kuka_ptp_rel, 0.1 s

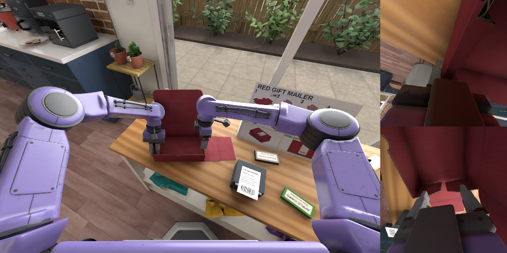R joints 96 25 74 89 -57 -92 -1, 514 -63 88, 1 0 -100, 100 3 1, 79. L joints 112 13 31 80 -11 -86 58, 465 174 35, -45 8 -89, 0 -100 -9, 17. Torso joints 734. Base. Head 0 50. Camera 121 -1 646, 65 0 -76, 0 -100 0

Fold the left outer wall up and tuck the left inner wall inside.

R: GRIP(79.8)
L: PTP_REL {A1 -0.52, A2 -0.03, A3 0.25, A4 -0.57, A5 0.01, A6 -0.18, A7 -0.17}
L: GRIP(15.1)
